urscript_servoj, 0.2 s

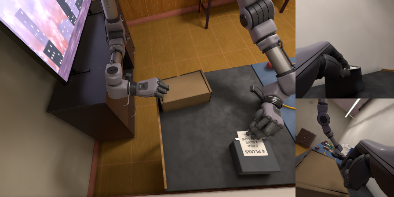R joints -4 8 106 85 -84 -71, 377 -68 138, 2 67 -74, 16 73 66, 0, tips 21 44 80, 20 48 125, 5 43 75, -11 40 66, -27 38 60. L joints 25 17 38 129 -60 -94, 596 210 78, 47 -75 -46, -65 5 -75, 5, tips 15 -39 125, 21 -54 126, 5 -64 125, -11 -41 66, -27 -38 60. Torso joints 555. Base. Camera 765 -69 700, -54 -13 -83, 8 98 -20
servoj([-0.0636, 0.1418, 1.8518, 1.4909, -1.4590, -1.2323]) # right
rq_move(255) # right
set_thumb([0.021, 0.044, 0.080]) # right
set_index([0.020, 0.048, 0.125]) # right
set_middle([0.005, 0.043, 0.075]) # right
set_ring([-0.011, 0.040, 0.066]) # right
set_little([-0.027, 0.038, 0.060]) # right
servoj([0.4311, 0.2976, 0.6719, 2.2516, -1.0519, -1.6471]) # left
rq_move(243) # left
set_thumb([0.015, -0.039, 0.125]) # left
set_index([0.021, -0.054, 0.126]) # left
set_middle([0.005, -0.064, 0.125]) # left
set_ring([-0.011, -0.041, 0.066]) # left
set_little([-0.027, -0.038, 0.060]) # left
set_torso([0.555])
set_base([0.000, 0.000, 0.0000])

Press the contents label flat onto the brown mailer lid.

servoj([-0.0647, 0.1416, 1.8527, 1.4907, -1.4590, -1.2321]) # right
set_index([0.021, 0.047, 0.125]) # right
set_middle([0.005, 0.043, 0.074]) # right
servoj([0.4308, 0.2972, 0.6725, 2.2505, -1.0507, -1.6465]) # left
rq_move(255) # left
set_thumb([0.016, -0.053, 0.119]) # left
set_index([0.020, -0.046, 0.122]) # left
set_middle([0.005, -0.057, 0.123]) # left
set_ring([-0.011, -0.041, 0.063]) # left
set_little([-0.027, -0.038, 0.057]) # left
set_base([0.000, 0.000, -0.0001])
